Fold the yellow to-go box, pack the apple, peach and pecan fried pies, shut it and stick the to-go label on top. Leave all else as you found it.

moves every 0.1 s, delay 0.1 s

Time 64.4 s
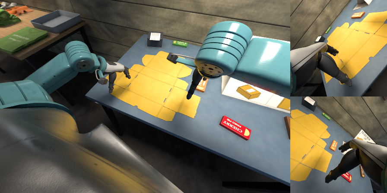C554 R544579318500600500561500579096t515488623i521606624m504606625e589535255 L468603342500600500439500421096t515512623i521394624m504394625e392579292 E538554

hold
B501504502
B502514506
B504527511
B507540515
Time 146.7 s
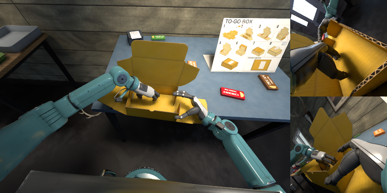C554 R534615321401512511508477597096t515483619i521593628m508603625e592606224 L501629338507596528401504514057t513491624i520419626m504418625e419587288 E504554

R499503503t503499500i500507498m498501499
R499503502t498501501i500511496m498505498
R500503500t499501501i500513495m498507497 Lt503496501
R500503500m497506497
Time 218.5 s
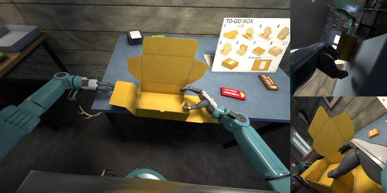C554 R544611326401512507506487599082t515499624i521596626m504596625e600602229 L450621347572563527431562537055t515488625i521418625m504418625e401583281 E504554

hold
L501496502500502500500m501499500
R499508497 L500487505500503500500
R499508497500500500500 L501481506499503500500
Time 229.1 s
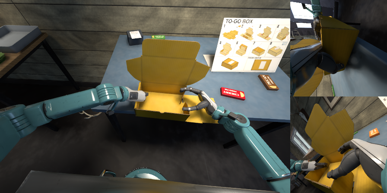C554 R543611325401512507505486599083t515498624i521596626m505596625e601601228 L491626341506572569400500509003t516463623i517445623m505444623e400581282 E504554

hold
hold
hold
Lt502483493i502510496m500504498
Rt492502499 Lt500498500i500501500m500501500
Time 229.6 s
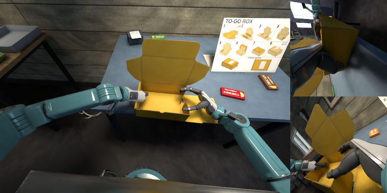C554 R543611325401512507505486599084t515497625i521596626m504596625e601602228 L491626341506573569400500509003t516463623i517445623m505444623e400581282 E504554

Lt500501500i500499500m500499500
Li499499500
Rt491499499 L498510500
Rt491498499 Li500501500
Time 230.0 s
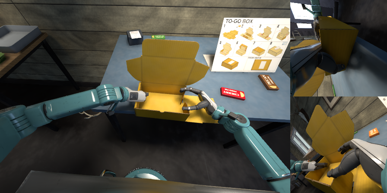C554 R543611325401512507505487599081t516500625i521596626m503596625e601601228 L491626341507571570400500510008t517466624i517444623m505443624e400582281 E504554

Rt491497499 Lt498501501i505499502m499502502
Rt491497498m498500499
Rt491496498 Li503501501m500503501
Li501504500m500505500
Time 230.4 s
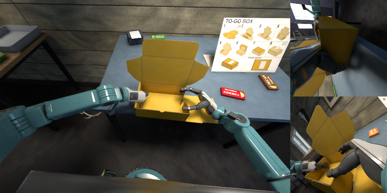C554 R543611325401512507505487599082t516500625i521596626m503596625e601601228 L491626342507571570400501510010t516468625i520443625m504444625e400582281 E504554

Rt490495498m499500500 Li500505500m500505500
Lm500500499
Rt490495498 Lt500493498i500502499m500502498
Rm499501501 Lt502479493i499510495m501507496
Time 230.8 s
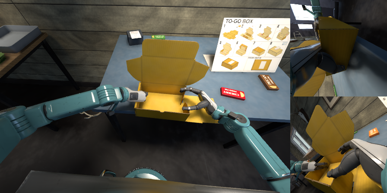C554 R543611325401512507505487599081t516499625i521596626m503596625e601601228 L491626342508570571401501510007t515469625i521446626m504446626e400582281 E504554

Rt490494498 Lt504467486i498518491m501511495
Rm499501500 Lt505464483i498521489m501513494
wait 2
Rm499501500
hold
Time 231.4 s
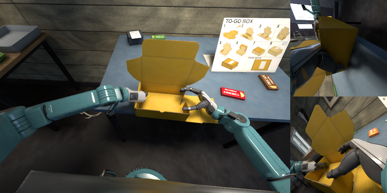C554 R543611325401512507505488599084t516497625i521596626m504596625e601601228 L491626342507570571400500510003t515465624i521447625m504447625e400582281 E504554

Rt490496498m499501500 Lt502479493i499512495m501507497
Lt500498500i500501500m500501500
Lt500501500i500499500m500499500
Rt489496498m499501500 Lt500501500i500498500m500498500
Lt500501499i500498499m500498499
Lt500502500i500498500m500497500
Lt500503499i500497500m500497500
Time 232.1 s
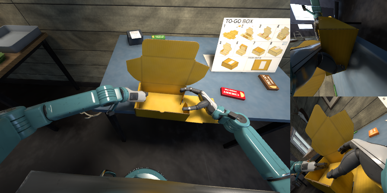C554 R543611325401512507505488599084t515497625i521596626m504596625e601601228 L491626342508570571401501510008t515468625i521445625m504445625e400582281 E504554

hold
L497510500501500500500t500504500i500494500m500493500
L498507501494501501500t500501500i500494500
L498502502490501502500t500502501i500493501m500493500
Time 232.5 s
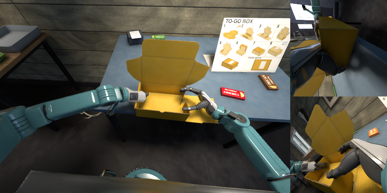C554 R543611325401512507505488599084t515497625i521596626m504596625e601601228 L491626341507571570400501510015t515471624i521442625m504441625e400582281 E504554

L499496504490501501500t500503500i500492501m500493500
Rt489497497 L500489504490500500500m500495500
L501481503489500501500t501508500i500491500m500492500
L501480502491500501500
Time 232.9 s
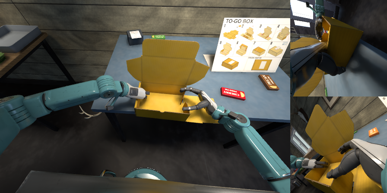C554 R544611325401512507505488599084t515497625i521596626m504596625e601601228 L491625341506582557401500510027t515474624i521432626m504432625e401575287 E504554

L501488501m500495500
Rt490494498 Lt500502500
Rm498502500
hold
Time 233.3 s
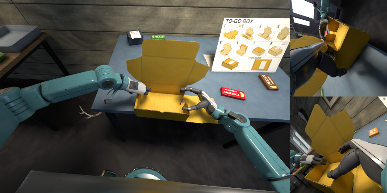C554 R543611325401512507505488599082t515499624i521596626m504596625e601601228 L491619341505586550401500510040t515481624i521426626m504426625e402571290 E504554

L499494500499501500500t500504500i500496500m500496500
Rt490495497m498501499 L496481498t500510500i500490500m500491500
L498469495498500500500t500515500i500485500m500486500
Rt491495498 L508464490497500500500t500513500i500487500m500487500
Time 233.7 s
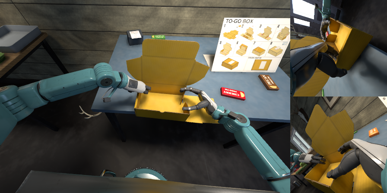C554 R543611325401512507505488599083t516498624i521596626m504596625e601601228 L490616341506587550401500511047t515484625i521422626m504422626e400569290 E504554

L521470485496501499500m500492500
Rt492496498 L534486481495501499500
Rt491497498m499502500 L537506482495501499500
L531525487496501499500
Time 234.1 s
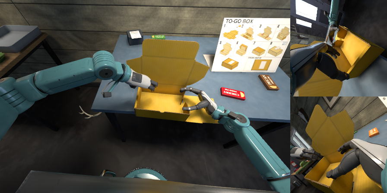C554 R543611325401512507505488599083t517498624i521596626m504596625e601601228 L498604335507589545401502512072t515497625i521409626m504409626e404566294 E504554

Rt491496498 L519538492496501499500e516517499
L508542497497501499500
R500504499 L502539500498501500500
R500497499t491495498 L500532500
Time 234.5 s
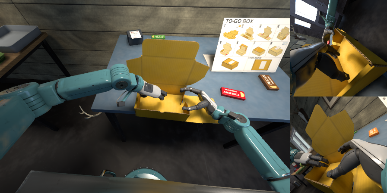C554 R543611325401512507505488599081t517500624i521596626m504597625e601601228 L507618331508592539401504513073t515497624i521409626m504409626e412573295 E504554

R502491499t492495498 L500525500
R506488498m499500501 L500521500
R516488496t501499501m501499501 L500516500
R529492493t505501502 L499512500499500500500
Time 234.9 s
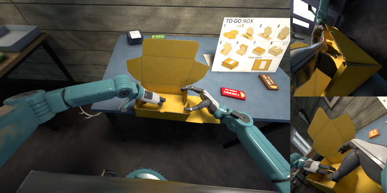C554 R544608324401513507505488599086t509495622i521596626m503598625e603600227 L507628331509592539401504513074t514499624i521409626m504409626e413577292 E504554

R537499490t506492501i500496500m501495500
R539506485t504498501i500490500m500490500 Lt503497501
R537512479502502499500t502505501i500489500m500489500e504495478 Lt504496501
R536515474507505496500t501513501i500491500m500490500
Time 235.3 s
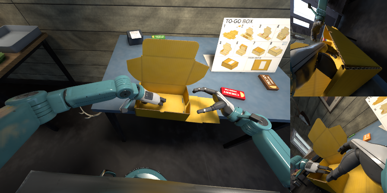C554 R559607320401513507505487599087t514490624i521591626m504592626e607597222 L508629331509592539401504513075t513500624i520410626m504409626e414578293 E504554

R532517469510508493500t500511500i500496500m500495500 Lt505495501
R525519464511509492500t500508499i500498500m500497500 Lt503496501i501501500m500501500
R519520461512509492500t500509500 Lt503492501i501504500m500502500
R516521459513509492500t500505500i500495499m500497499 Lt503488501i500506501m500504500
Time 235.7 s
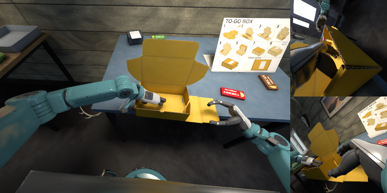C554 R572614307404519519514474596065t515504625i521583626m504583626e603597207 L508629331509592539401504513075t513499624i520410626m504409626e414578293 E504554

R514524461512509492500t500501500i500499500m500500499e470505468
R513531467512509492500t500503500i500501500e471507480 Lt503489501m500501500
R511538477512509491500t500511500i500495500m500497500e471512495 Lt503490501i501505500
R507543491512510491500t500501500i500501500m500500501e473518511 Lt503491501
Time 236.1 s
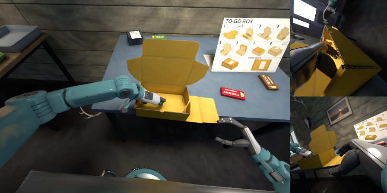C554 R580624291411526537522455586059t515508625i521581625m504582625e591599194 L508629331509592539401504513072t512499624i520410626m504413626e414578293 E504554

R503542501512509492500t500500499e477519521
R501537504512509492500t500497500m500502500e481517524 Li501504500
R501527504510508493500t500499500 Lt503493500i501503500
R500513502 Lt503494500m500499499
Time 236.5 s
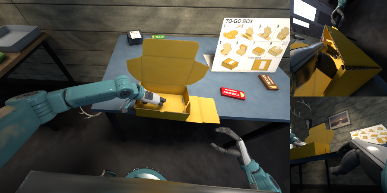C554 R582641289420527554527437573055t515512624i521582625m504582626e581607201 L508629331509592539401504513072t512499624i520410625m504412626e414578293 E504554

R500504502 Lt503495500i501502500
Lm500498500
Lt503496501i501501501
R500500509 Lt503497501
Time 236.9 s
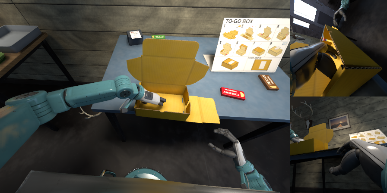C554 R582644290423527558528433569056t515511625i521582625m504582625e579608203 L508629331509592539401504513073t512498624i520410625m504411625e414578293 E504554

R501500526 Lm500499500
R502494532 Li501500500
R503481520
R502471507501498497500
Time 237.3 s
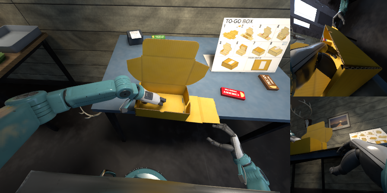C554 R582643298423527558528433569056t515511625i521582625m504582625e580609209 L508629331510592539401505513073t512499624i520410626m504410625e413578292 E504554

R500467504505494493500
R498466507509491490500e517494499 Lt504498500
R495467512510489488500i501501500
R491469515509489488500
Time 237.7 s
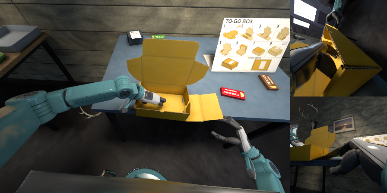C554 R582630300421531554516427566056t515511625i521582625m504582625e584607206 L508629331509592539401504513073t511498624i520410625m504410625e414578293 E504554

R487471518509489489500
R484473521509489489500
R482477525509489488500
R481481527510489488500i500502500
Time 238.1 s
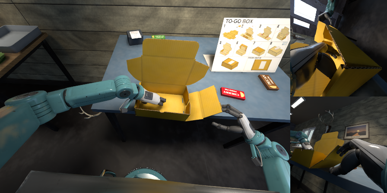C554 R577617307419538545492417556056t515511625i521582625m504582625e591606212 L508629331509592539401505513073t512498624i520410625m504410625e413578293 E504554

R480484529510489488500
R480487529509489488500
R480490530509489488500i500502500
R481493529509489488500
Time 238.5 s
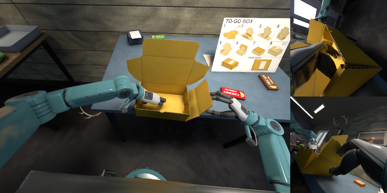C554 R569610318420546538469414540056t515511625i521582625m504582625e595605227 L508629331509592539401505513073t512498624i520410625m504410625e413578293 E504554

R482495528509489488500
R482497527509489488500
R479499525509489488500
R477502521509490488500e498489532
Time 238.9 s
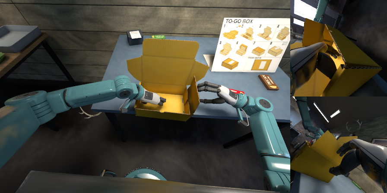C554 R561608329423555532449417521057t515511625i521583625m504582625e596602245 L508629331509592539401505513073t512498624i520410625m504410625e413578293 E504554

R478505515509490488500
R481507510509489488500i499501500
R483509509508489488500
R486509507507492487500
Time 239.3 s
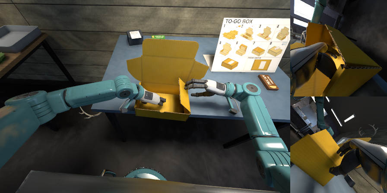C554 R552609336428564528434425500057t515511625i521582625m504582625e595597257 L508629331509592539401505513073t512498624i520410625m504410625e413578293 E504554

R488509504506499484500
R491507501505504483500
R493506500505506482500i501500500
R494507500505506482500i501499500
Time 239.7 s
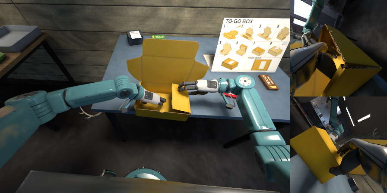C554 R547613337442575532419442491057t515511625i520584625m504582625e595596259 L508629331509592539401504513073t512498624i520410625m504410625e414578293 E504554

R494507499505506483500
R495508499505507484500
R495508499505507484500i501499501
R495510498505508483500i501498501
